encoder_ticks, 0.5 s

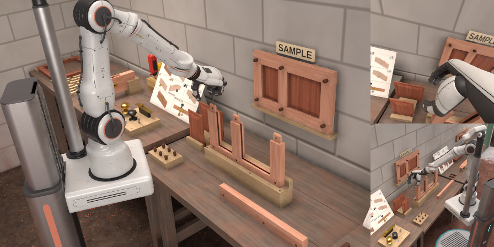R joints -30 1 133 -60 -6 91, 512 336 311, 2 41 -91, 98 19 11, 64, tips 21 24 176, 34 109 178, 9 109 178, -14 57 94, -30 55 85. Torso joints 561. Base. Camera 100 -1293 1044, 16 87 -46, 97 -23 -10
1705,2065,3556,1365,1982,3081,64,21,24,176,34,109,178,9,109,178,-14,57,94,-30,55,85,561,0,0,2048

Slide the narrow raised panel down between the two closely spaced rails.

1507,2232,3393,1394,2261,2870,64,21,24,176,34,109,178,9,109,178,-14,57,93,-30,55,85,561,0,0,2048
